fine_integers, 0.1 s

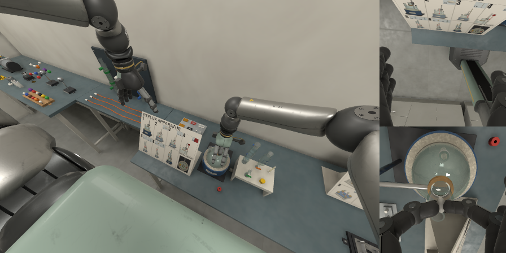R 511 36 211, -1 0 -100, -99 -16 1, 4, tips 0 -13 129, 23 83 143, 0 8 130, -23 83 143. L 399 394 488, 0 0 -100, 0 -100 0, 126, tips 0 76 145, 23 -74 147, 0 -74 147, -23 -74 147. Base. Camera 125 36 830, 57 27 -77, 43 -90 0
51149,3605,21052,23910,-20335,-122,382,0,-1347,12866,2303,8318,14298,0,805,13024,-2303,8318,14299,39857,39389,48842,31396,-1,-37,12610,0,7574,14486,2303,-7408,14653,0,-7408,14653,-2303,-7408,14653,0,0,0

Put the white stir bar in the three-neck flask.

51147,3598,21053,23905,-20338,-127,381,0,-1447,12866,2303,8418,14298,0,905,13024,-2303,8418,14299,39860,39407,48834,31392,-2,-40,12610,0,7574,14486,2303,-7410,14652,0,-7410,14652,-2303,-7410,14652,-3,6,4
